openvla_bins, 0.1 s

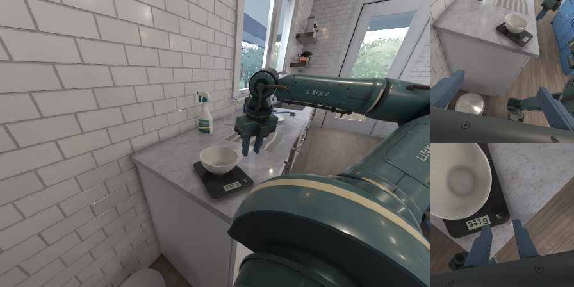R 116 23 467, 0 80 60, 94 -20 28, 33. L -370 51 97, 52 21 83, 81 21 -55, 110. Camera 1284, 0 -90 -44

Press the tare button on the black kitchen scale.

130 122 127 142 128 128 158 128 128 128 128 128 128 255
